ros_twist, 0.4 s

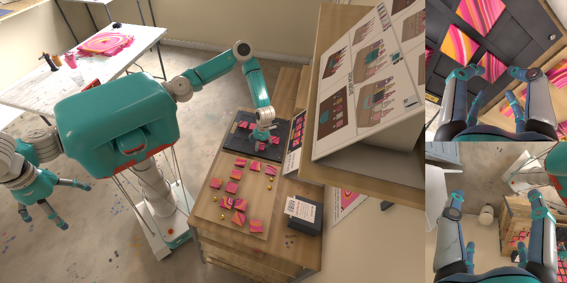R 342 -242 1268, 0 1 -100, 0 100 1, 126, tips 0 -73 123, 72 0 123, 0 72 123, -72 0 123. L 306 540 907, 0 1 -100, 87 50 0, 54, tips 0 34 123, 33 0 123, 0 -34 123, -33 0 123. Base. Camera 775 -26 1781, -55 33 -76, 56 83 -4

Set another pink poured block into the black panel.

right_twist: {linear: {x: 0.000, y: 0.000, z: 0.000}, angular: {x: 0.00, y: 0.00, z: 0.00}}
right_gripper: {position: 0.126}
right_thumb: {thumb_x: 0.000, thumb_y: 0.000, thumb_z: 0.000}
right_index: {index_x: 0.000, index_y: 0.000, index_z: 0.000}
right_middle: {middle_x: 0.000, middle_y: 0.000, middle_z: 0.000}
right_ring: {ring_x: 0.000, ring_y: 0.000, ring_z: 0.000}
left_twist: {linear: {x: 0.089, y: -0.222, z: 0.004}, angular: {x: 0.00, y: 0.00, z: -1.27}}
left_gripper: {position: 0.054}
left_thumb: {thumb_x: 0.000, thumb_y: 0.000, thumb_z: 0.000}
left_index: {index_x: 0.000, index_y: 0.000, index_z: 0.000}
left_middle: {middle_x: 0.000, middle_y: 0.000, middle_z: 0.000}
left_ring: {ring_x: 0.000, ring_y: 0.000, ring_z: 0.000}
cmd_vel: {linear: {x: 0.000, y: 0.000}, angular: {z: 0.000}}
